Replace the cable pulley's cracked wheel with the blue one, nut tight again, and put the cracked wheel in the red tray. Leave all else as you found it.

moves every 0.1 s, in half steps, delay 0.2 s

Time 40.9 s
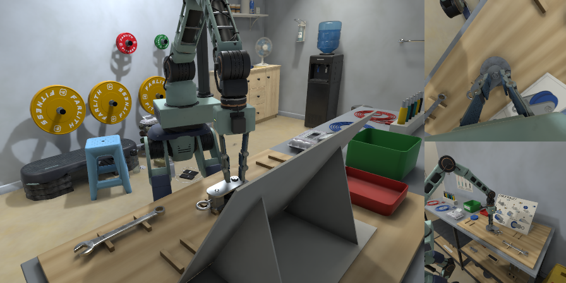C521 R512583417500600500600500509027e496460485

R500500500500606500500
R500500500500608500500
R500500500500606500500
R502500501500606500500
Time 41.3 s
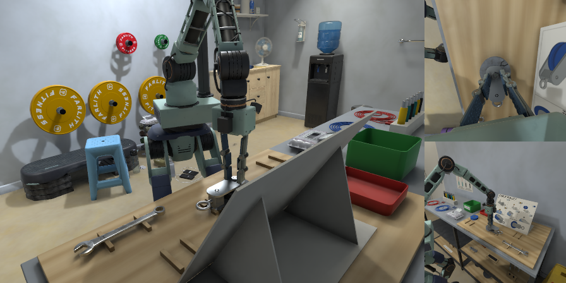C521 R512584417500600500574500433027e502461487

R502500501500608500500e541516512
R500502500500606500500
R500502500500608500500
R500500500502608501500
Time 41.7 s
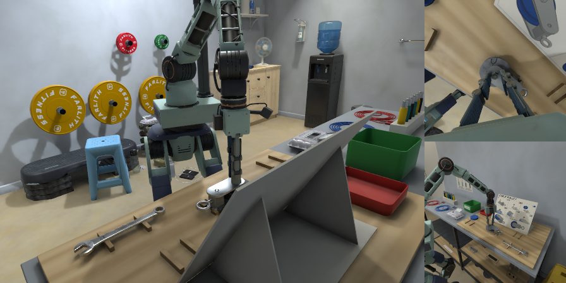C521 R512583417500600500502500400027e510464490

R500500500500606500500
R500500500500600500500
R500500500500576500500
R500502500500544500500
